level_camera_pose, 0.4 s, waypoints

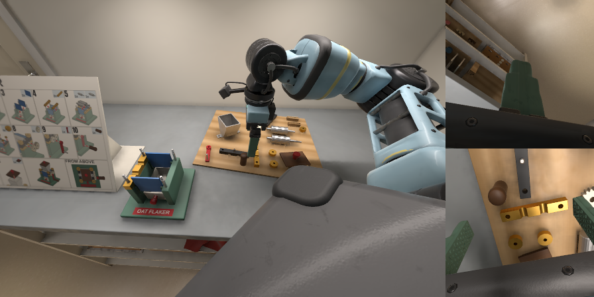R 85 290 343, 0 100 0, 11 0 99, 110. L -433 138 -142, 0 100 0, -89 0 -45, 0. Base. Head -42 44. Camera 386, 0 69 72, 100 0 0
R521573336500600500511500599110 L392535215500600500411500455000 B500500500 E500500

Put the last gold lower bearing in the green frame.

R529576339500600500512500599110
